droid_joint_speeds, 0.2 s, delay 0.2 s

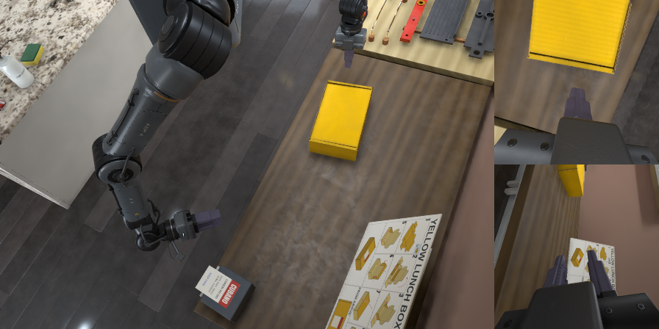R joints -52 18 -11 46 34 86 -60, -61 -360 935, 93 31 -20, 15 17 97, 33. L joints 58 43 -107 91 -41 -11 22, 373 193 937, -3 -26 -96, -95 30 -5, 0. Torso joints 695. Base. Camera 230 -734 2015, -17 45 -88, 98 3 -17

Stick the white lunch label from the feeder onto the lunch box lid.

[-0.18, 0.02, 0.21, -0.12, -0.28, -0.11, 0.37, 0.65, 0.00, 0.00, 0.00, 0.00, 0.00, 0.00, 0.00, 1.00, 0.000, 0.000, 0.000, 0.00]
